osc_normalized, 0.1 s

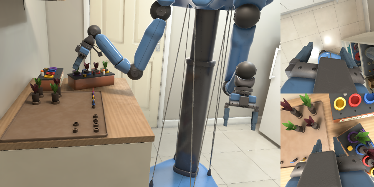R 282 -632 165, 27 -39 -88, -81 -58 1, 41. L 410 273 77, 37 7 -93, 17 -98 -1, 94. Base. Camera 1378 248 495, -87 -37 -33, -41 91 5

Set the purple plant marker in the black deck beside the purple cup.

[0.031, 0.130, -0.052, 0.017, 0.005, 0.005, 0.14, 0.000, 0.000, 0.000, 0.000, 0.000, 0.000, -1.00, 0.000, 0.000, 0.000]
